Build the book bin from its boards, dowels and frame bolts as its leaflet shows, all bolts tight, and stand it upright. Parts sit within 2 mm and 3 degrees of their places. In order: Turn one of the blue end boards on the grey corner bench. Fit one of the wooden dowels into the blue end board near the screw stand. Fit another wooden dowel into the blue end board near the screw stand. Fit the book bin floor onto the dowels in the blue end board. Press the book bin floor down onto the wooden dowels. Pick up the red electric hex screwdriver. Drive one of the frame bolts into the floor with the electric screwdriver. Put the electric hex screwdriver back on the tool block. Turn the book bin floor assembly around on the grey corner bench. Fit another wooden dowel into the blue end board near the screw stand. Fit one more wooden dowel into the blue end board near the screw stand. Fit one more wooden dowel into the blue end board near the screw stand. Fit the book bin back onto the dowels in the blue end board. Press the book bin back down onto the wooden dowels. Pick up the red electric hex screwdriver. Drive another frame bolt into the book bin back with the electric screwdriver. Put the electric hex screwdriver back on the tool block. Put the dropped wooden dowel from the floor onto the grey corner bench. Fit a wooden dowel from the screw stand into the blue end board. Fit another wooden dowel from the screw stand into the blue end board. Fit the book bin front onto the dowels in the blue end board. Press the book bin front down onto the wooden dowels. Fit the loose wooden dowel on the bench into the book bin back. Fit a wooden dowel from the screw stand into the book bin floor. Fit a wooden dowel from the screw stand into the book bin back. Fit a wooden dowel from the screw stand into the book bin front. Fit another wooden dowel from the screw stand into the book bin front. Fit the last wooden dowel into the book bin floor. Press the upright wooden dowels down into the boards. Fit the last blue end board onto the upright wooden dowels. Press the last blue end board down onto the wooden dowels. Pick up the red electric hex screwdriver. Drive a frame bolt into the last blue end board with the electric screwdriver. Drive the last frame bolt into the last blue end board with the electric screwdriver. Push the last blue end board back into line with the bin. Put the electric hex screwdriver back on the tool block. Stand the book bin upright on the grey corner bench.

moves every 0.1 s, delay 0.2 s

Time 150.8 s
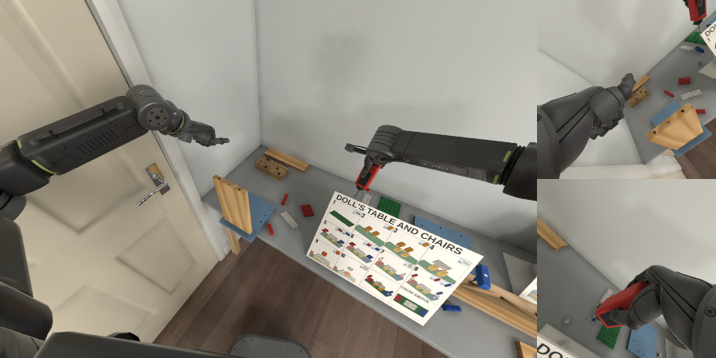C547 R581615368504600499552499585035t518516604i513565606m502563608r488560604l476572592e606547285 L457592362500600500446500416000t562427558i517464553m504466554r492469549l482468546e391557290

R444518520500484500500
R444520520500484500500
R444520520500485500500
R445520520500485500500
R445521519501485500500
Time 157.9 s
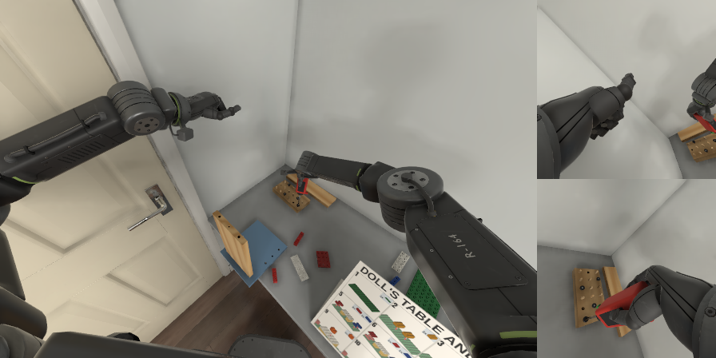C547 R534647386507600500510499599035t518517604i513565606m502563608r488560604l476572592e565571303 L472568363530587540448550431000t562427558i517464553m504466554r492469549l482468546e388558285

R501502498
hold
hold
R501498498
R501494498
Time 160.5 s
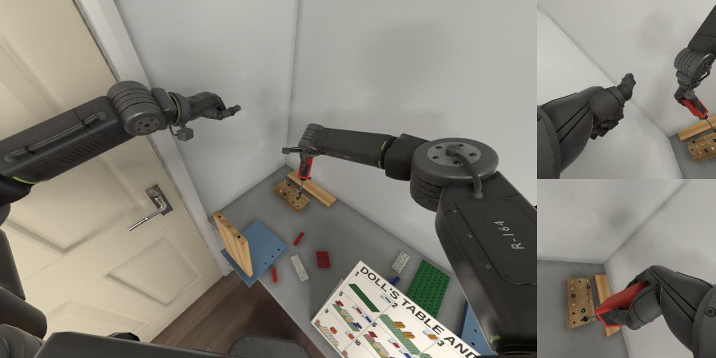C547 R534624385507600500510499599035t518517604i513565606m502563608r488560604l476572592e572556303 L472568363530587540448550430000t562427558i517464553m504466554r492469549l482468546e388558285

B476509493
R499495493501500500500 B467512491
B459515488
B452518486
B446521485
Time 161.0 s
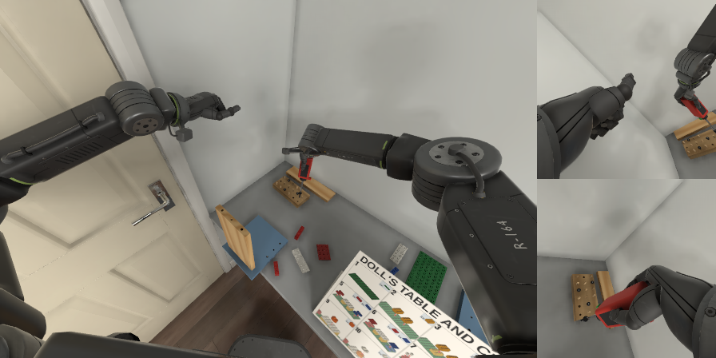C547 R534624384506600500510499599035t518517604i513565606m502563608r488560604l476572592e572555301 L472568362530587540448550430000t562427558i517464553m504466554r492469549l482468546e386557283

R500499499 B441522483
B438523482
B437524482
B438524483
B440523483
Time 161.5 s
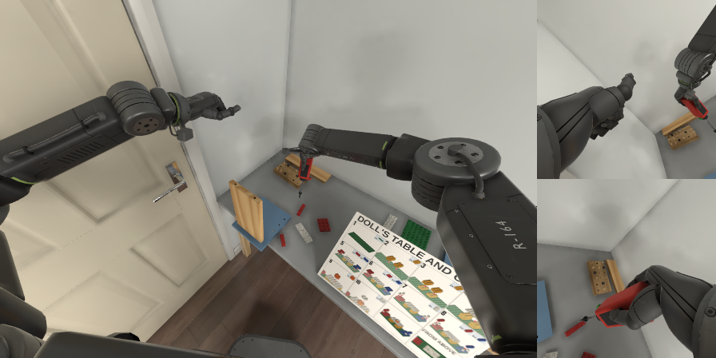C547 R534624385506600501510499599035t518517604i513565606m502563608r488560604l476572592e573556302 L472568362530587540448550430000t562427558i517464553m504466554r492469549l482468546e387558285

B443521484
B448519485
B455517487
B462515489
B471511491
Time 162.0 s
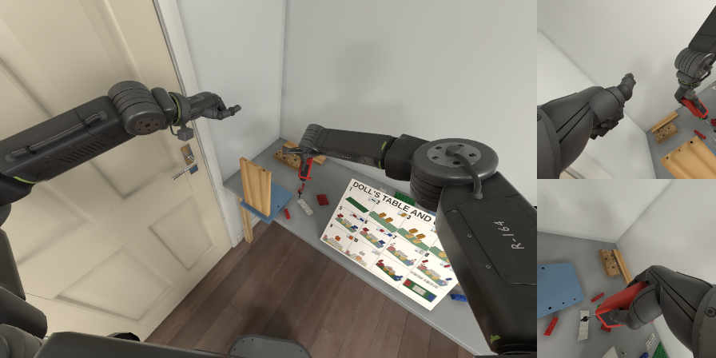C547 R534624386506600501510499599035t518517604i513565606m502563608r488560604l476572592e573556304 L472568363530587540448550431000t562427558i517464553m504466554r492469549l482468546e388558286

B480507494
B490504497
hold
hold
hold
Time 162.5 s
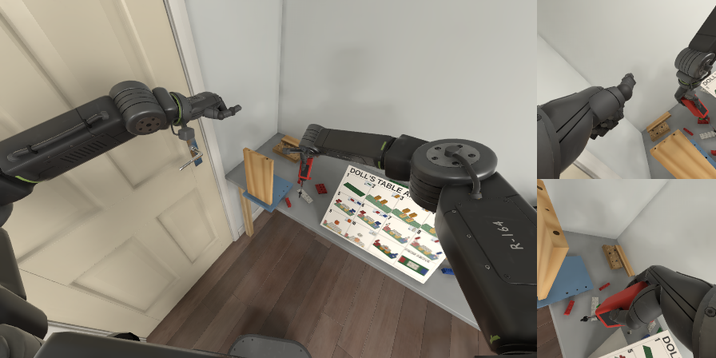C547 R535624386506600501510499599035t518517604i513565606m502563608r488560604l476572592e573556305 L472568364530587540448550431000t562427558i517464553m504466554r492469549l482468546e389558287

hold
hold
hold
hold
hold
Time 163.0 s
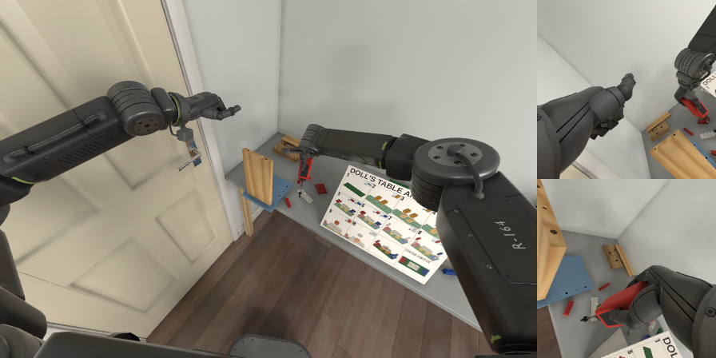C547 R534624385506600501510499599035t518517604i513565606m502563608r488560604l476572592e572556303 L472568363530587540448550431000t562427558i517464553m504466554r492469549l482468546e387558285

hold
hold
hold
Lt501501501i500502502m500501502r500501502l501501501
Lt514521513i500503504m500502506r500502506l502502504
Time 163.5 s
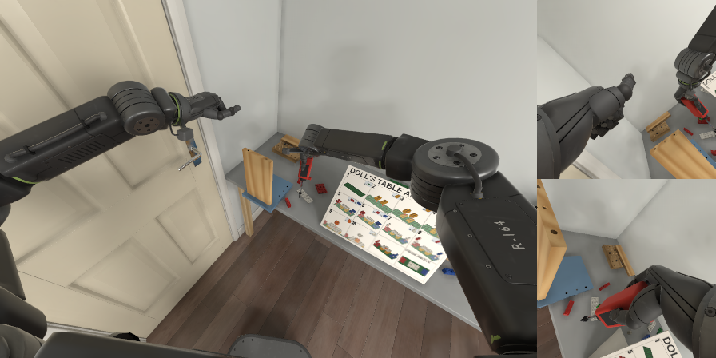C547 R534624385506600500510499599035t518517604i513565606m502563608r488560604l476572592e572556303 L472568363530587540448550430000t562427558i517464553m504466554r492469549l482468546e388558285

Lt521533512i501502505
Lt518532510i501499509m500502505r500502505l501502504
Lt511536506i501498509m500503504r500502503
Lt505534504i501497509m500503504l500500501
Lt502529504i500496510
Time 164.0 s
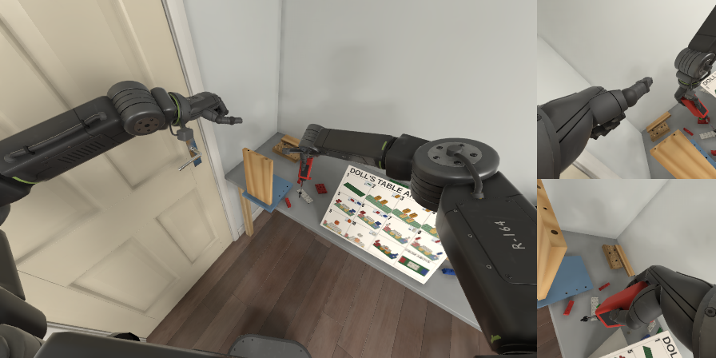C547 R534624385506600501510499599035t518517604i513565606m502563608r488560604l476572592e572556303 L472568363530587540448550431000t580454570i518467559m504468560r492471555l484471550e388558285

Lt498518503i500495509
Lt496509504i500494509
Li500493509
Lt495503505i500492508
Lt487505511i500492508
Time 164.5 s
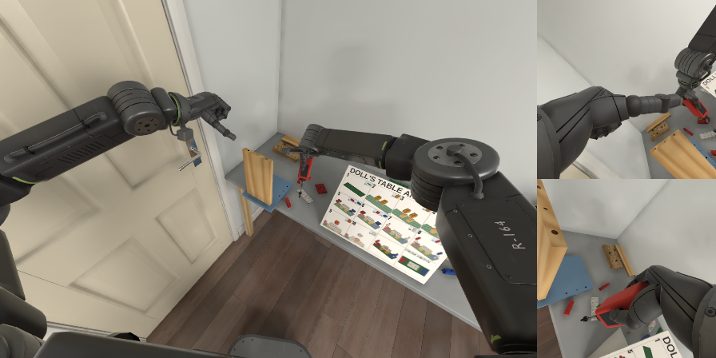C547 R534624385506600501510499599035t518517604i513565606m502563608r488560604l476572592e572556303 L472568363530587540448550431012t583490576i518461574m504471564r492472557l483471551e388558285

Lt484505512i500493506
Lt483505512i500495505
Lt480504511i500497505
Lt478503510i500498504
L502499498t477502509i500498504
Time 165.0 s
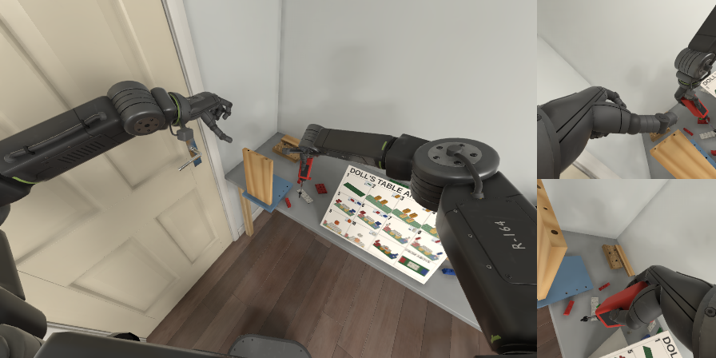C547 R534624385506600501510499599035t518517604i513565606m502563608r488560604l476572592e572556303 L472568363530587540448550431023t568496588i518451585m504471564r492472556l483471551e388558285

L503499498t477501507i500498504
Lt476500505i500497504
Lt476499503i499497504
Lt481498501i499497504
Lt489499500i500497504
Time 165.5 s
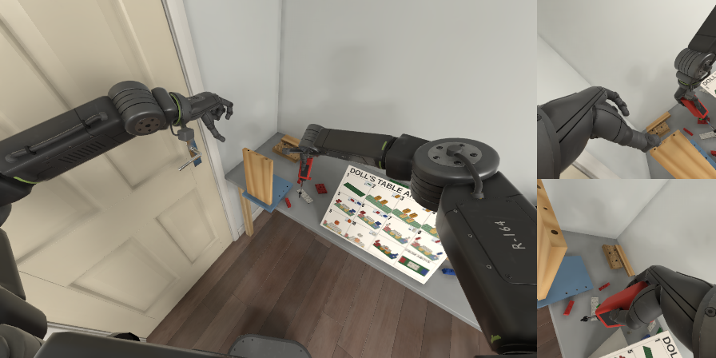C547 R534624385506600501510499599035t518517604i513565606m502563608r488560604l476572592e572556303 L472568363530587540448550431030t532501604i518446592m504471564r492472556l483471551e388558286

Li500496503
R494505493500499504500 L508494499503501499500t499500500i500496503
R481518485499497511500 L519487502508504498500i500496503
R469528478498496517500 L529481505512507497500i500496503
R463531475498496521500 L534478507514508497500i500496503
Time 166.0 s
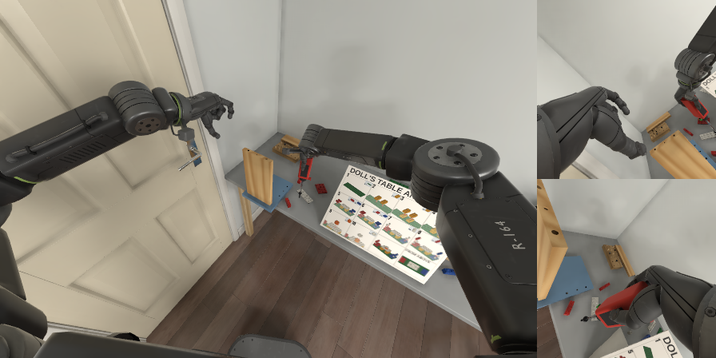C547 R534624385505600501510499600035t518517604i513565606m502563608r488560604l476572592e573556303 L473568363530586541448551431031t513499605i517441598m504471564r492472556l483471551e388558286

R461530474497496522500 L534476507515509496500i500496502
R461527474497497523500 L533475505515509496500i500495502
R461523473497497523500 L531474503515509496500i500495502
R463519473497498523500 L530473501515509496500i500495502
R464515473497498523500 L530473500514509496500i500495502
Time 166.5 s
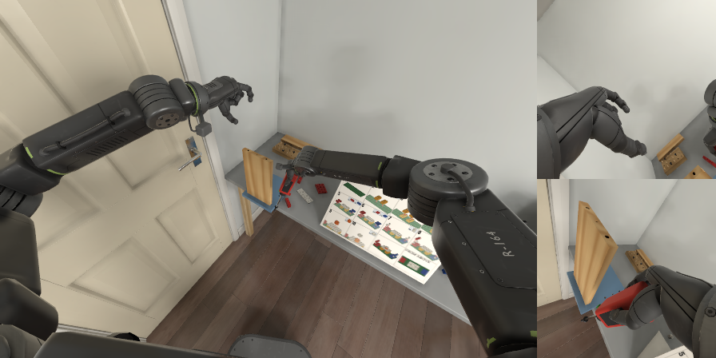C547 R519636376480598497504504600035t518517604i513565606m502563608r488560604l476572592e575566301 L485560366538577551444563447033t513499605i517435602m504471564r492472556l483471551e394560293

R466512473496499523500 L530472498514509496500i500495501
R468509473496499523500 L530472497514510496500i500495501
R469505474496500523500 L529472495514510496500i500495501
R471503474496500523500 L528472493514510496500
R472500474496501523500 L527471491513510497500i500499500
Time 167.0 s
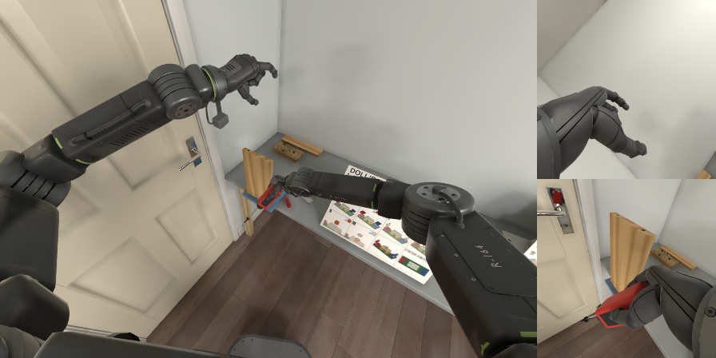C547 R500644364446584490499511599035t517517604i513565606m502563608r488560604l476572592e577577298 L500546368551561561442576472038t513499605i518426605m504471564r492472556l483471551e401560300

R474497475496501523500 L526471490513511497500
R476495475496501523500 L525470488513511498500
R479493477496501523500 L524471487513511498500
R481491477496501523500 L524471485512511498500
R482489478496502523500 L523471483512511498500
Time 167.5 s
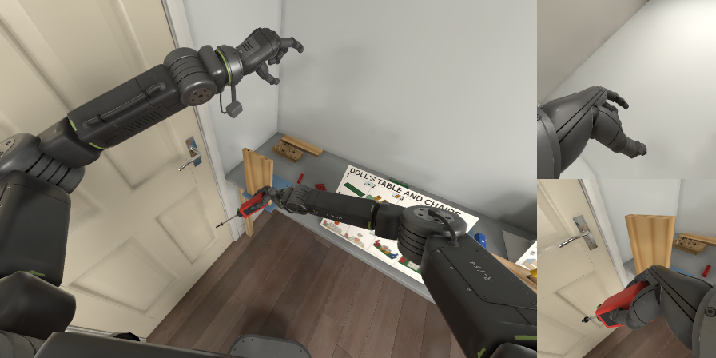C547 R487644354421560486495516599035t517517604i513565606m502563608r488560604l476572592e578588293 L511534365563546562443582497040t513499605i518423605m504471564r492472556l483471551e407554305

R484487479496502523500 L521472482512511499500
R487485480496502523500 L521472481511512500500
R489484481496502522500 L519473480511512501500
R492484481495502522500 L518473479511512501500
R494483482495502522500 L518474478511512502500
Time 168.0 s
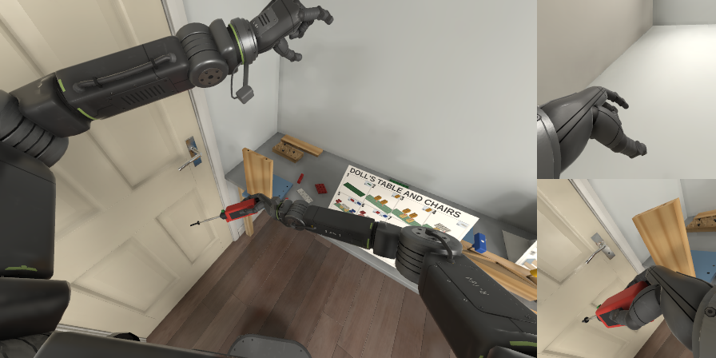C547 R479639346406530486491520598035t517517604i513565606m502563608r488560604l476572592e579597287 L521521359574534558446582521040t513499605i518423605m504471564r492472556l483471551e411536305

R496482483496502523500 L517475477511511502500
R498481484496503523500 L515476476510511503500
R500480484496503523500 L514476475510511504500
R502480485496502523500 L513476474510512504500
R504480486496502523500 L511477474510512505500
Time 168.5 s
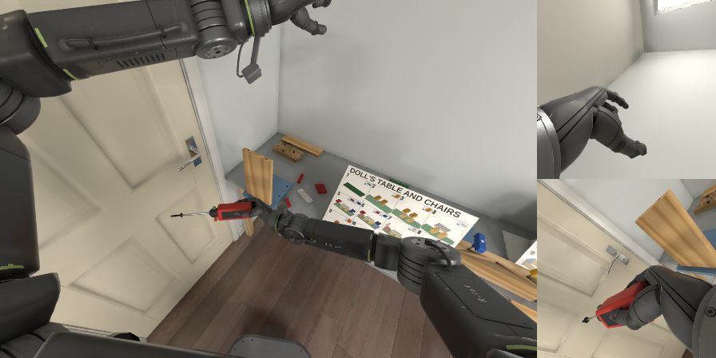C547 R476631339401496488488523597035t517517604i513565606m502563608r488560604l476572592e580601283 L529510350583527549450575543040t513499605i518423605m504471564r492472556l483471551e417520302

R506480486497502523500 L510478474510511506500
R508480487497503522500 L509479474509511507500
R511480487497503522500 L507479474509510507500
R513481488497503523500 L506480473509510508500
R515482488497502523500 L505480472509510508500
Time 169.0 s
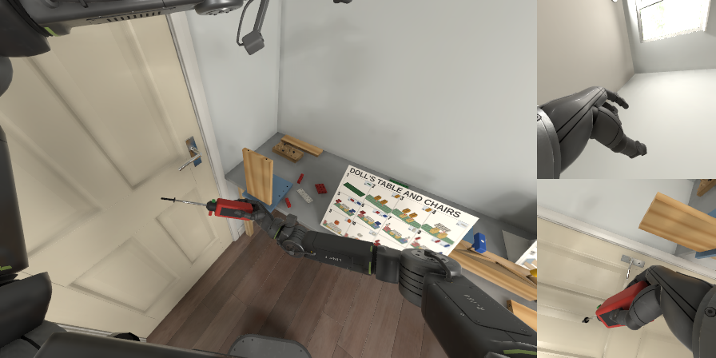C547 R478622334406466492484523596035t517517604i513565606m502563608r488560604l476572592e580605279 L533501340588527539453564561040t513499605i518423605m504471564r492472556l483471551e423509298

R517482488498502523500 L503481472509509509500
R519483488498503523500 L502481473509508510500
R521483488499503523500 L500481472509508511500
R522484487499503523500 L498481472508507511500
R524485487500503523500 L497480472508506512500
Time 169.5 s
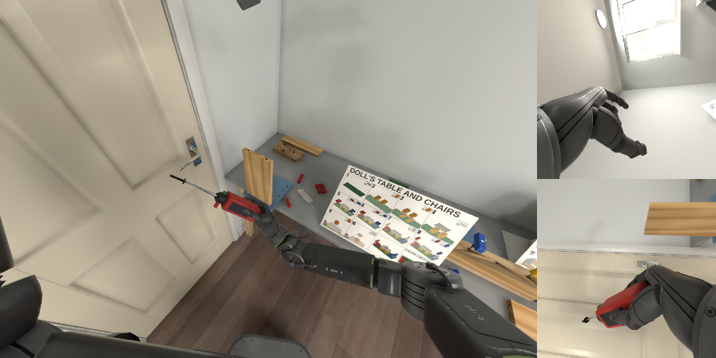C547 R486613329425434499479521596035t517517604i513565606m502563608r488560604l476572592e581609274 L535492328589535529456548576040t513499605i518423605m504471564r492472556l483471551e428499291

R525486487500503523500 L495481472508505512500
R527488486500503523500 L494481472508504513500
R529489486501503523500 L492481471508503513500
R530491485502503523500e498511483 L490481471507502514500
R531492484502503523500e496515477 L488481470507501514500e507489483
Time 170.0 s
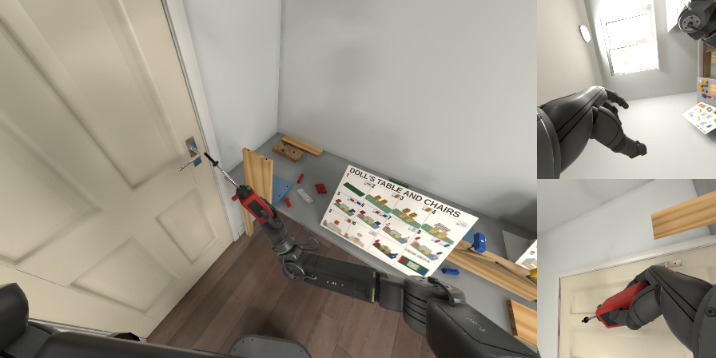C547 R497606324451413502478515596035t517517604i513565606m502563608r488560604l476572592e582613269 L534484317584547527456530585040t513499605i518423605m504471564r492472556l483471551e433491283

R532493483503504523500e494518471 L487480470507500515500e505492487
R533495482503504523500e492519467 L485479470507498515500e504494489
R527498485503504518500e492515472 L487482475506497512500e503494491
R516499490501502511500 L491489484e502497495
hold
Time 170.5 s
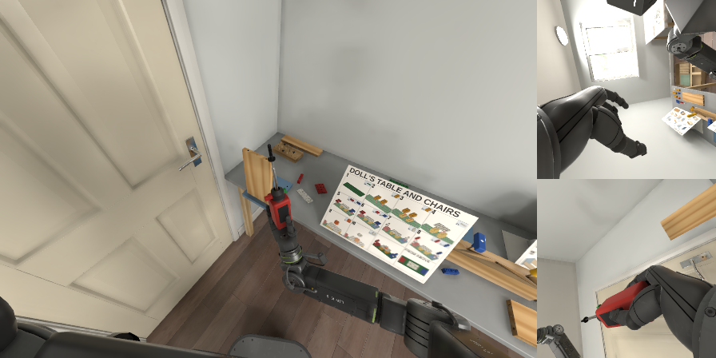C547 R512603318483401501479505598035t517517604i513565606m502563608r488560604l476572592e580619258 L528476305573561532453511588040t513499605i518423605m504471564r492472556l483471551e435486275

R501499499
R500499500
hold
hold
hold
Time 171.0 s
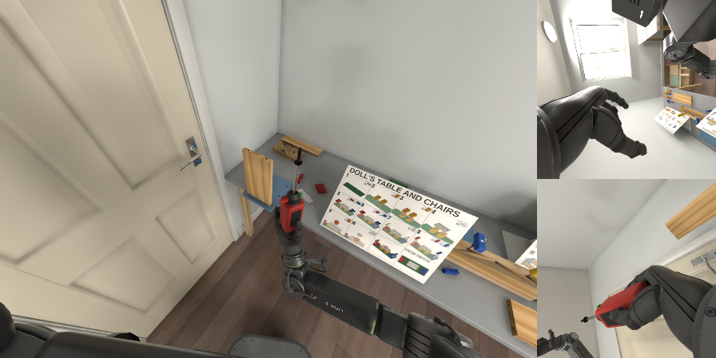C547 R517603316493400501480502598035t517517604i513565606m502563608r488560604l476572592e579622254 L526474301568564535451505587040t513499605i518423605m504471564r492472556l483471551e436485273

R499498498 L499500496
L499500497
hold
hold
hold
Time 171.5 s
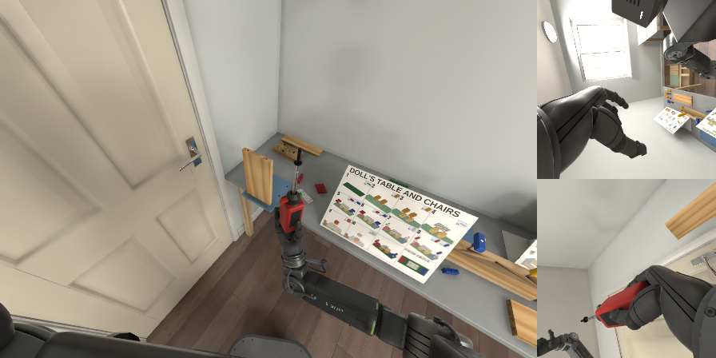C547 R516603316493400500480502598035t517517604i513565606m502563608r488560604l476572592e579622254 L526474301568564535451505587040t513499605i518423605m504471564r492472556l483471551e435485273

hold
R500499498
R500501498 L500502498
R500505498e499507501 L500506498e501507501
R500509499e499512501 L499511498e502512501
R500513499e499517501 L499514498e502517501
R500517499e499519501 L500518498e502519501
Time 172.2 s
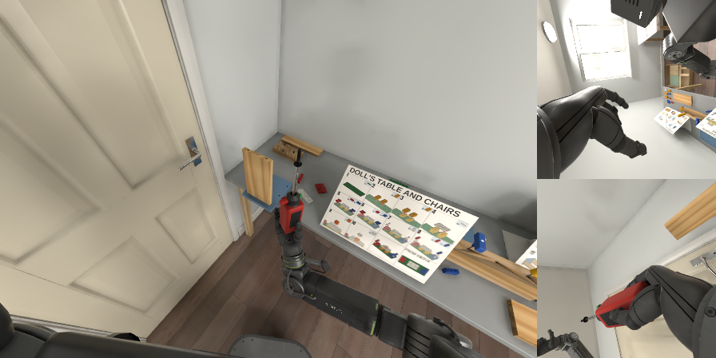C547 R516603316493400500480502598035t517517604i513565606m502563608r488560604l476572592e579621254 L526474301568564535451505587040t513499605i518423605m504471564r492472556l483471551e435484273

R500521499e499522501 L500522498e502522501
R500525499e499525501 L500526498e501525501
R500527499e498527501 L499528498e499527501
R499531498e497527501 L500532498e497528502
R499528498e497527501 L500529498e499527502
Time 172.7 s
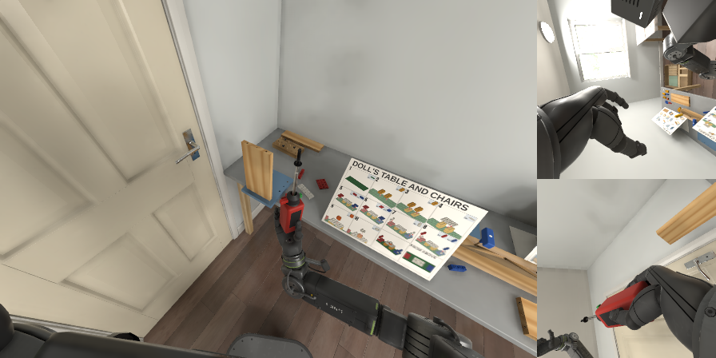C547 R516603316493400500480502598035t517517604i513565606m502563608r488560604l476572592e579621254 L526474301568564535451505587040t513499605i518423605m504471564r492472556l483471551e435484273

R499527499e498526501 L500528498e500527502
R500524499e499526500 L499525498e501526501
R500524499e499526500 L500526498e501526501
R500524499e500526500 L500525498e501526501
R500525499e499526501 L500526498e501526501
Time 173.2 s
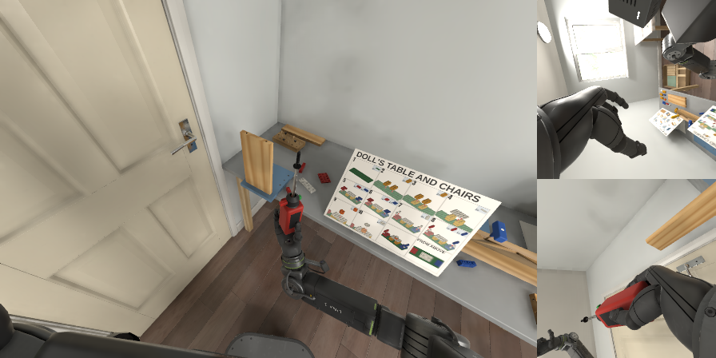C547 R516605316493400500480502598035t517517604i513565606m502563608r488560604l476572592e579622254 L526475301568564535451505587040t513499605i518423605m504471564r492472556l483471551e434485273

R500524499e500526501 L500525499e502526501
R500524499e500526501 L500526499e501526501
R500523499e500526501 L500525498e502526501
R500525499e499526501 L500526498e501526501
R500524499e499526501 L499525498e501526501
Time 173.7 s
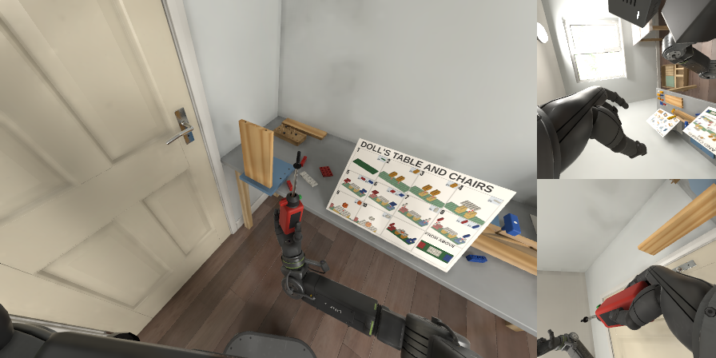C547 R516605316493400500480502598035t517517604i513565606m502563608r488560604l476572592e579621254 L526475301568564535451505587040t513499605i518423605m504471564r492472556l483471551e434484273

R500524499e500526501 L499525498e501526501
R500525499e499526501 L499526498e501527501
R500525499e500526501 L500525498e502527501
R500526498e499527500 L500527498e501527501
R500524499e499527500 L500526498e502527501
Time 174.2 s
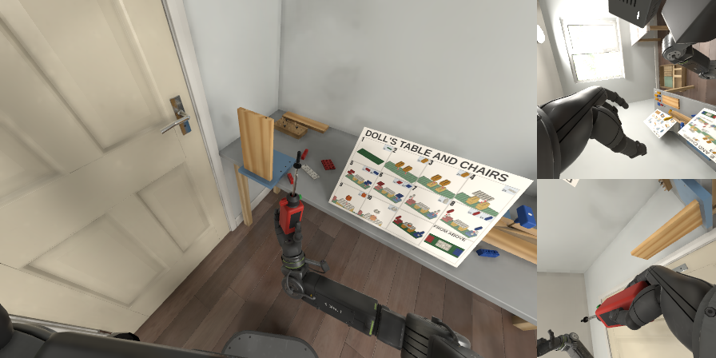C547 R516605316493400500480502598035t517517604i513565606m502563608r488560604l476572592e579621254 L526475301568564535451505587040t513499605i518423605m504471564r492472556l483471551e434484273

R500526499e499527500 L500527498e501527501
R500525499e499526501 L500526499e501527501
R500524499e499526501 L500525499e502526501
R500524499e499526501 L500526499e501526501
R500524499e499526501 L500525498e501526501
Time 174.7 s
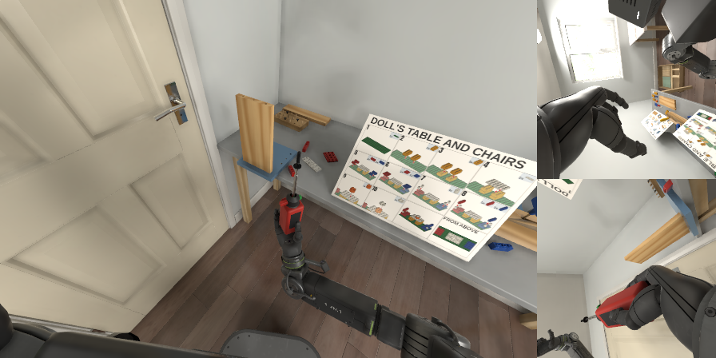C547 R516605316493400500480502598035t517517604i513565606m502563608r488560604l476572592e579622254 L526475301568564535451505587040t513499605i518423605m504471564r492472556l483471551e434485273

R500525499e499526501 L499526498e500526501
R500523499e500526501 L499524498e501526501
R500524499e499526501 L500525498e501526501
R500524499e499526501 L500525498e501526501
R500524499e499526501 L500526498e501526501
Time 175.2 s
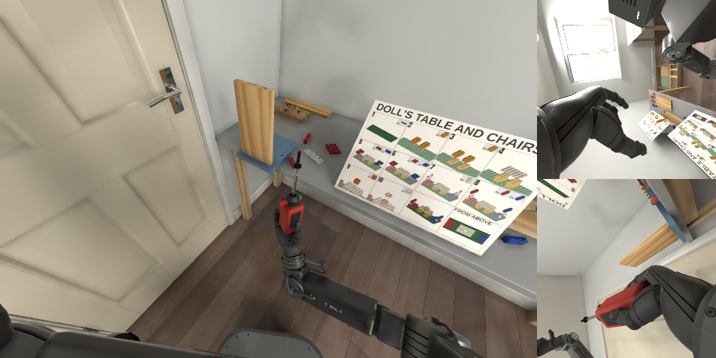C547 R516605316493400500480502598035t517517604i513565606m502563608r488560604l476572592e579622254 L526475301568564535451505587040t513499605i518423605m504471564r492472556l483471551e434485273

R500524499e499526501 L500525499e501526501
R500524499e499526501 L500525499e501526501
R500525499e499526500 L500526499e501526501
R500524499e499526500 L500526498e501526501
R499523499e500526501 L499524498e501526501
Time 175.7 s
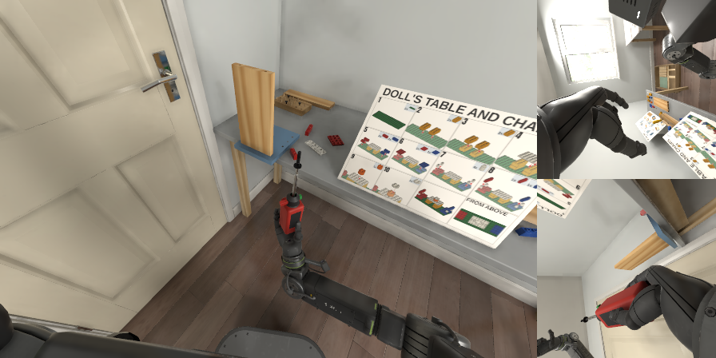C547 R516605316493400500480502598035t517517604i513565606m502563608r488560604l476572592e579621254 L526475301568564535451505587040t513499605i518423605m504471564r492472556l483471551e434484273

R499524499e500526501 L499525498e501526501
R500525499e499526501 L500526498e501527501
R500524499e500526500 L500526499e502526501
R500522499e500526500 L500523499e503526501
R500518499e502525501 L500519499e505525500
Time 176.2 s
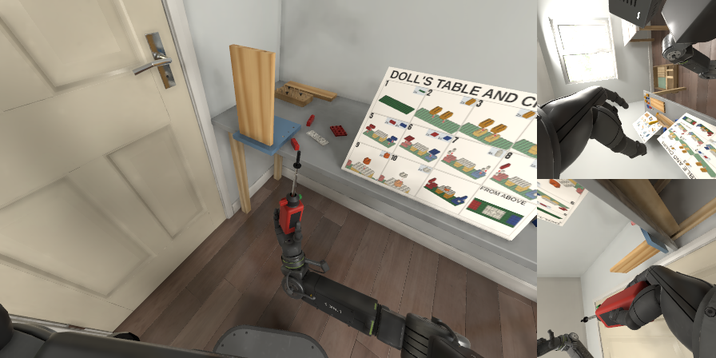C547 R516604316493400500480502598035t517517604i513565606m502563608r488560604l476572592e579621254 L526475301568564535451505587040t513499605i518423605m504471564r492472556l483471551e434484273

R500514499e501520501 L500515498e505520500
R500510499e500514501 L500511498e503514501
R500506499e499508501 L500507498e501508501
R500503499
hold
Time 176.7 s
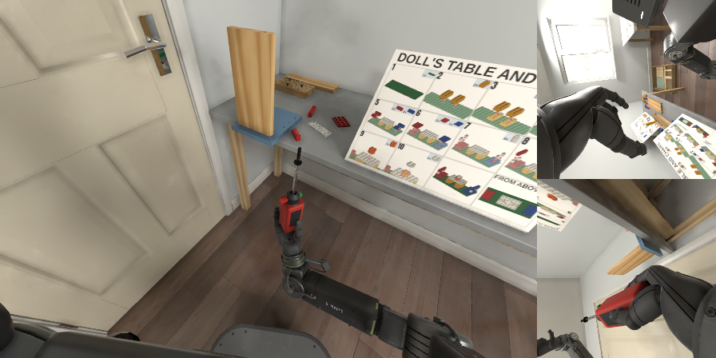C547 R516603316493400501480502598035t517517604i513565606m502563608r488560604l476572592e579621254 L526473301568564535451505587040t513499605i518423605m504471564r492472556l483471551e435484273

hold
hold
L500501499
R500502499e499504500 L500504499e501504501
R500507499e499509500 L499508499e501509501
R500513499e499515501 L499514499e501515501
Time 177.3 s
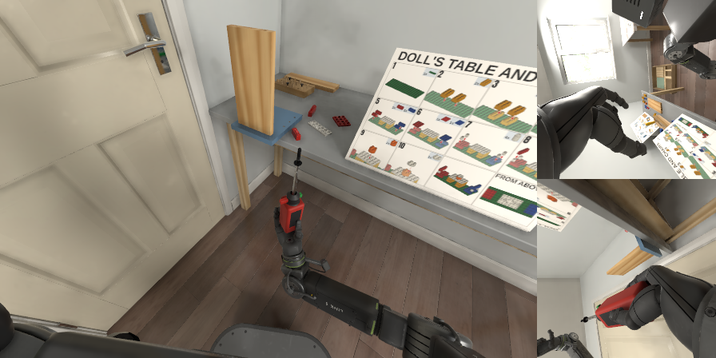C547 R516603316493400501480502598035t517517604i513565606m502563608r488560604l476572592e579622254 L526474301568564535451505587040t513499605i518423605m504471564r492472556l483471551e435485273

R500518499e499520501 L500519498e501520501
R500524499e499524501 L500525498e500524501
R500529499e497526501 L500530498e498527501
R500530499e497527501 L499531499e497527501
R500527500e498527501 L499529499e499527501
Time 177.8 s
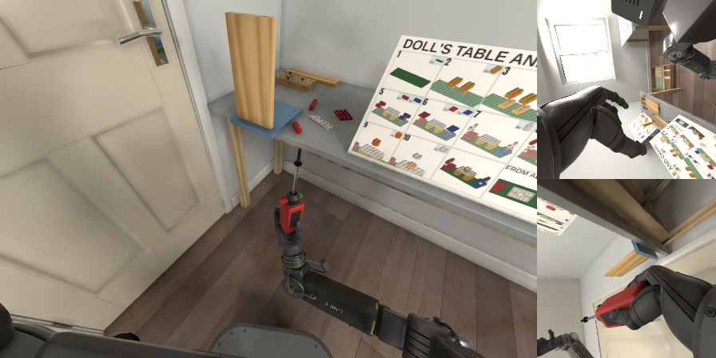C547 R516603316493400500480502598035t517517604i513565606m502563608r488560604l476572592e579621254 L526474301568564535451505587040t513499605i518423605m504471564r492472556l483471551e435484273

R499526500e498527500 L500528499e500527501
R500526499e498527500 L500527498e501527501
R500525499e499526500 L500525498e502526501
R500524499e500526501 L500525498e501526501
R500525499e499526501 L500526499e501526501
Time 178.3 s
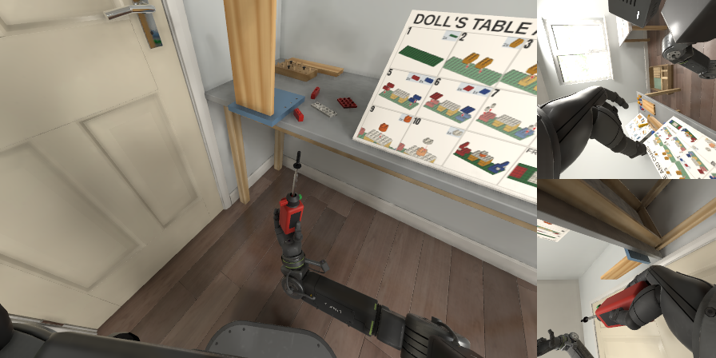C547 R516605316493400500481502598035t517517604i513565606m502563608r488560604l476572592e579621254 L526475301568564535451505587040t513499605i518423605m504471564r492472556l483471551e434484273

R500524499e499526501 L500526499e501526501
R500525500e499526501 L500526499e501526501
R500523500e499526501 L500524498e502526501
R500524500e499526501 L500525498e501526501
R500524499e499526500 L500525499e501526501
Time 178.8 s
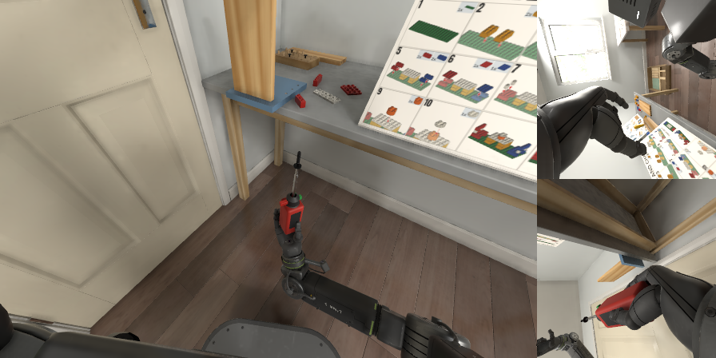C547 R516605316493400500480502598035t517517604i513565606m502563608r488560604l476572592e579621254 L526475301568564535451505587040t513499605i518423605m504471564r492472556l483471551e434484273

R500525499e499526500 L499526499e500526501
R500524499e499526500 L499525499e501526501
R500523499e500526501 L500525499e501526501
R500523499e500526501 L500525499e502526501
R500524499e499526501 L500526499e501526501
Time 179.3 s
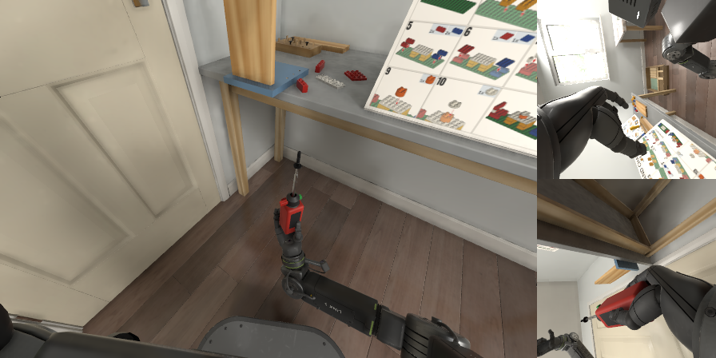C547 R516605316493400500480502598035t517517604i513565606m502563608r488560604l476572592e579621254 L526475301568564535451505587040t513499605i518423605m504471564r492472556l483471551e434484273

R500525500e499526501 L500526498e500526501
R500525500e499526501 L500525498e501526501
R500522499e500526501 L500523499e503526501
R500518499e502525500 L500519499e506525500
R500512499e501519500 L500513499e505518500
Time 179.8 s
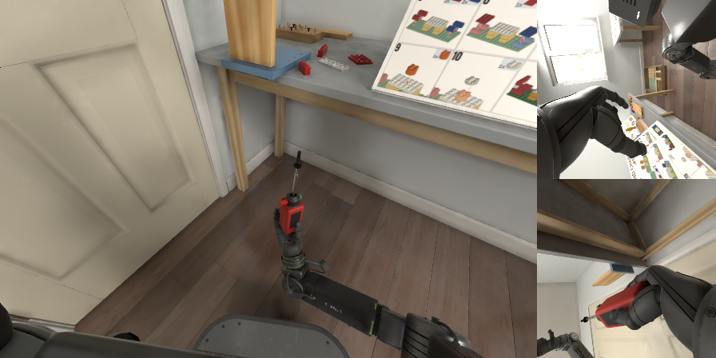C547 R516604316493400500480502598035t517517604i513565606m502563608r488560604l476572592e579621254 L526475301568564535451505587040t513499605i518423605m504471564r492472556l483471551e434484273

hold
hold
hold
hold
B504503500
B513508499
